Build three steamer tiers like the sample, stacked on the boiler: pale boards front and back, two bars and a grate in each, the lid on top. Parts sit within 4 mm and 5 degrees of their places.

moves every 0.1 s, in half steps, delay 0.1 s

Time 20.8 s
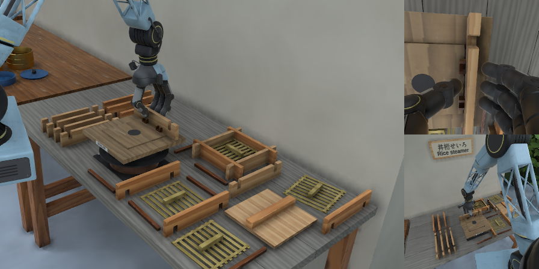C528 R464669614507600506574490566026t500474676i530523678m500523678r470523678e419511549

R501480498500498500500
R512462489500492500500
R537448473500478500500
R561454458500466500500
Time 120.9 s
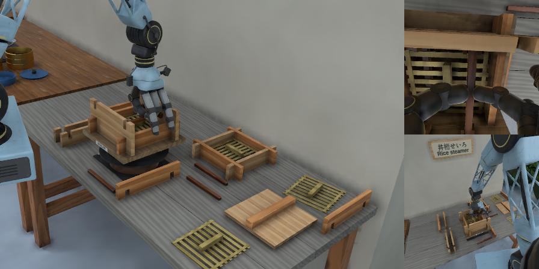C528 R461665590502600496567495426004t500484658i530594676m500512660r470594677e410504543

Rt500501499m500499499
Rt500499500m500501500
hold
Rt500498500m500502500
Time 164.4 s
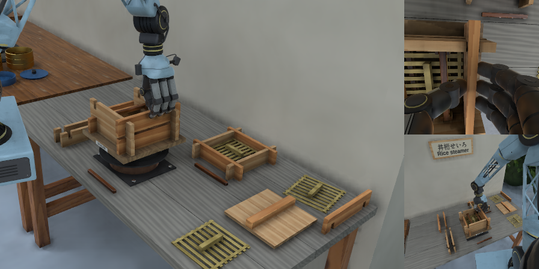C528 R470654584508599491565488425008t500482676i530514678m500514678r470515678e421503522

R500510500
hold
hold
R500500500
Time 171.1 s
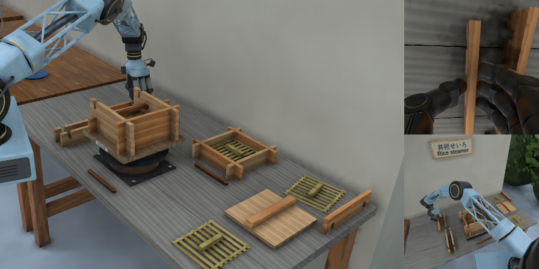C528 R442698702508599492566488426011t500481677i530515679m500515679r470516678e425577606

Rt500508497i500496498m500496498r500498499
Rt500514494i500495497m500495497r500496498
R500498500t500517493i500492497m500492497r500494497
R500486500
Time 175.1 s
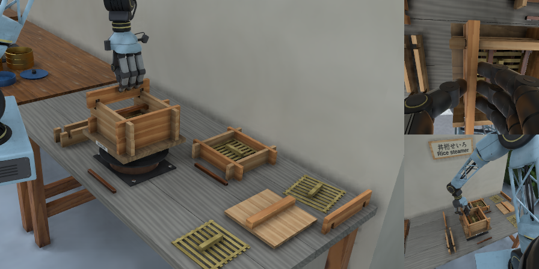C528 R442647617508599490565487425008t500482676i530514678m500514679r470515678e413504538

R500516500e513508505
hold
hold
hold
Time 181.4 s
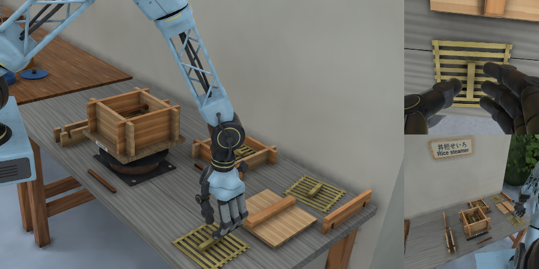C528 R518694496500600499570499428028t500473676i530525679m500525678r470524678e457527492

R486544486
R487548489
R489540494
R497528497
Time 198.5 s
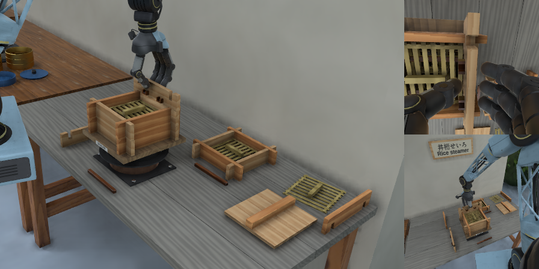C528 R465642614509599506575489565024t500474676i530522678m500522678r470522678e416502529

R500498500
R498488499
R494472498502496501500
R473440493502484501500
R447416488500468500500
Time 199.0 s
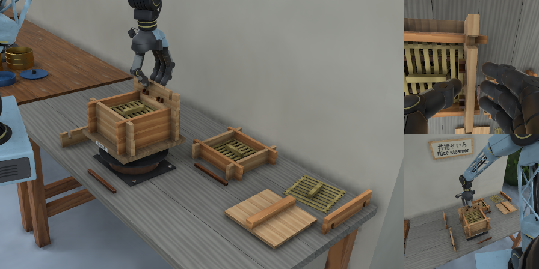C528 R464641614509599506575489565026t500474676i530523678m500523678r470523678e414501528

R412414484500448500500
R389438484500430500500
R380496492497422501500
R379552502497422501500
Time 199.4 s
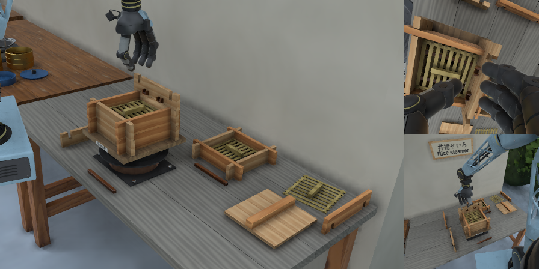C528 R451626611507599509554488583026t500474676i530523678m500523678r470523678e398494518

R381594513497422503500
R383604520499420502500
R383606531499420502500
R385606542499422502500
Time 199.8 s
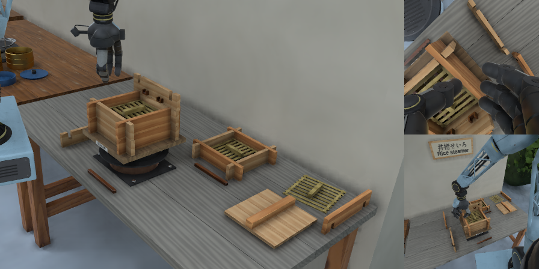C528 R424639613501599510495490599026t500474676i530523678m500523678r470523678e401495521

R392604553499426502500
R402604555502432501500e572566608
R427604544502450501500
R453604530502468501500
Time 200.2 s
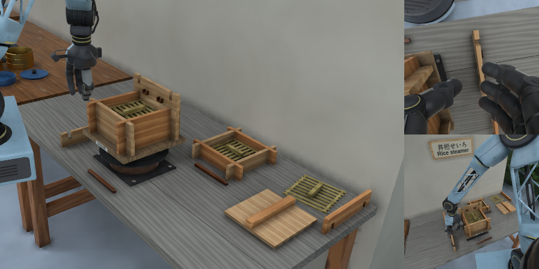C528 R405658621496600508450491586026t500474676i530523678m500523678r470523678e416506541

R479598516502484501500
R494590506
R502564501
R504536499
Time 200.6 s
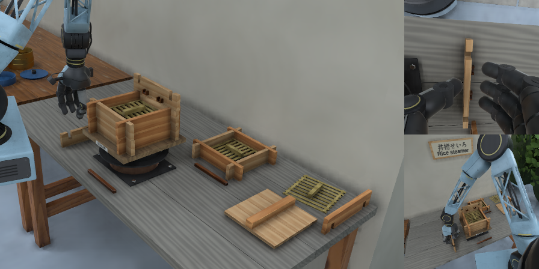C528 R396681627494600507433491574026t500474676i530523678m500523678r470523678e422518560

R504512499
hold
hold
hold
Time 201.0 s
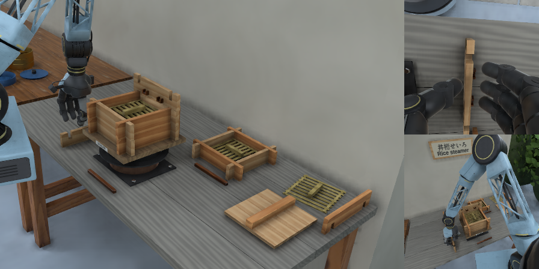C528 R396686627494600508434490574026t500474676i530523678m500523678r470523678e421520563

hold
R514516514
R527534525
R532548528
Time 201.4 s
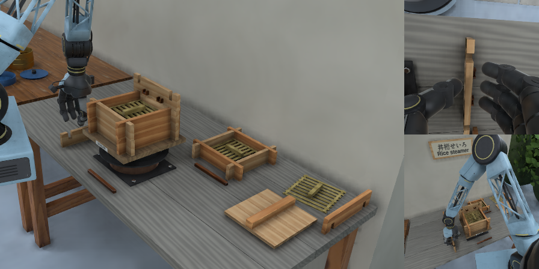C528 R397687628494600508434490574026t500474676i530523678m500523678r470523678e422521564

R526548522
R515540512
R506528506
R500514500
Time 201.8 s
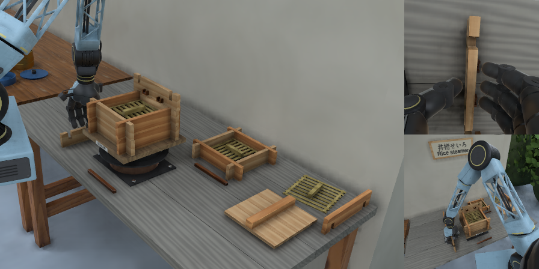C528 R403696633493600507434490574026t500474676i530523678m500523678r470523678e426529571

hold
hold
hold
Rt500501500i500498500m500498500r500498500
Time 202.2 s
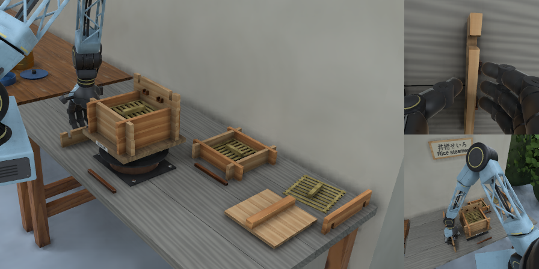C528 R403698633494600508434490574026t500474676i530523678m500523678r470523678e426530572

Rt500504500i500495500m500495500r500495500
Ri500495500
Rt500504500i500495500m500495500r500495500
Rt500504500i500495500m500495500r500495500
Rt500504500i500495500m500495500r500495500
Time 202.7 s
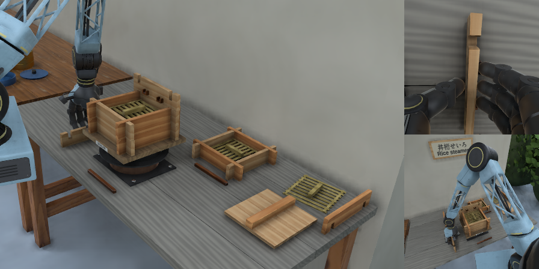C528 R403698633494600508434490574017t500478676i530518678m500518678r470518678e426530572

Rt500504500i500495500m500495500r500495500
Rt500504500i500495500m500495500r500495500
Rt500501500i500499500m500499500r500499500
Rt500505498i500497499m500498499r500498499
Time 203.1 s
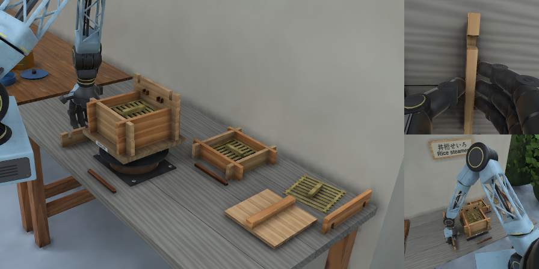C528 R403698633494600508434490574011t500480676i530514679m500514679r470514679e426530572

Rt500511495i500495497m500495497r500496497
Rt500514494i500493497m500493497r500494497
R500498500t500513495
R500484500r500493498
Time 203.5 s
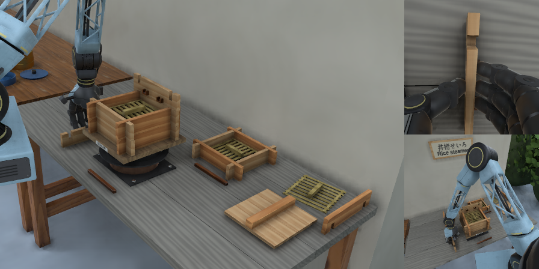C528 R403698633494600508434490574009t500481675i530513678m500514678r470514678e426530572

R500466500
R498434499
R498406499
R500386500
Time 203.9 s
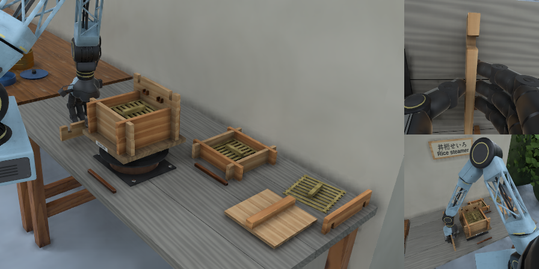C528 R402689633494600508434490574009t500481675i530513678m500514678r470514678e426526568

R500384500
R500386500497502501500
R499388496499508502500
R502394482499528502500e462444421
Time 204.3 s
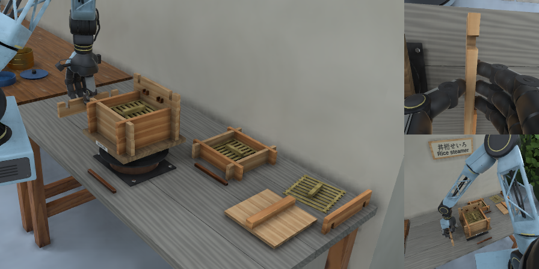C528 R402666633494600508435491575009t500481675i530513678m500514678r470514678e423514552

R506402466499548502500
R512412455499562502500
R516422448499570502500
R520430443497576501500
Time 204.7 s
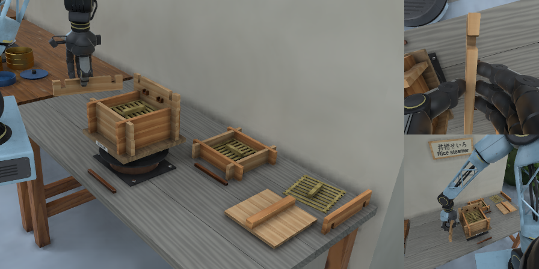C528 R404646626497599510464490593009t500481675i530513678m500514678r470514678e411502535

R526448439497580501500
R530472432497584501500
R540490429500582500500
R545496433500576500500
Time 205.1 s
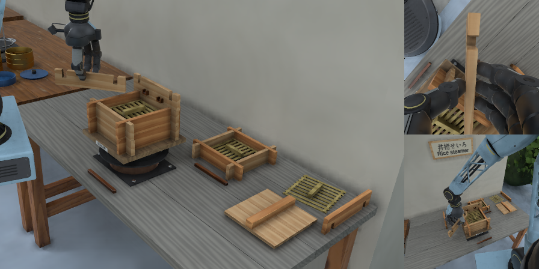C528 R409638613502599510521490597009t500481675i530513678m500513678r470514678e392493522

R550498437498566499500
R553500440497556501500
R560500445498546499500
R564498446498536499500
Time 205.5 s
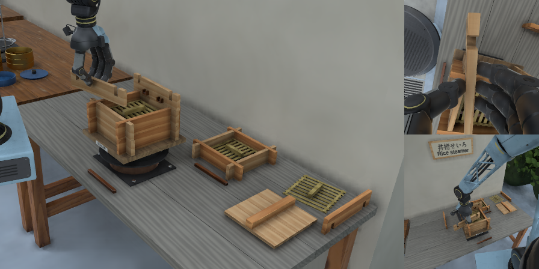C528 R418637601506599509558490581009t500481675i530513678m500514678r470514678e383491516

R568498452498526499500
R568500458500516500500
R553500470500508500500
R534500482498504499500
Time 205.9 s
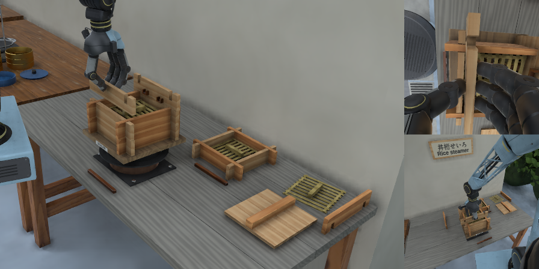C528 R431637591507600507573490568009t500481675i530513678m500514678r470514678e383491513

R513500492
R505500498
hold
R500498500501500498500
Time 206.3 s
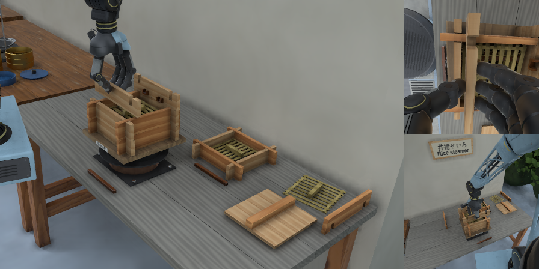C528 R436637589507600506574491566009t500481675i530513678m500514678r470514678e384491513

hold
hold
R494504494
R487510489497500501500
